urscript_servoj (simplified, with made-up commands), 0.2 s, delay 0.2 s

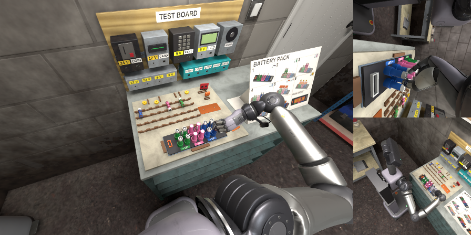R joints 130 123 64 117 126 87 61, 320 -319 937, 59 25 -77, -34 94 4, 11, tips 13 23 104, 13 56 106, 6 37 61, -8 33 55. Torso joints 719. Base. Head -25 52. Camera 117 -34 1385, 56 -26 -79, -42 -91 0
servoj([2.2668, 2.1411, 1.1155, 2.0499, 2.2009, 1.5193, 1.0630])
rq_move(220)
set_thumb([0.013, 0.023, 0.104])
set_index([0.013, 0.056, 0.106])
set_middle([0.006, 0.037, 0.061])
set_ring([-0.008, 0.033, 0.055])
set_torso([0.719])
set_base([0.000, 0.000, 0.0000])
set_head([-0.4379, 0.9078])

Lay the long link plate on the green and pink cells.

servoj([2.2723, 2.1310, 1.1447, 2.0527, 2.2180, 1.5349, 1.0912])
rq_move(222)
set_index([0.013, 0.056, 0.105])
set_middle([0.006, 0.036, 0.063])
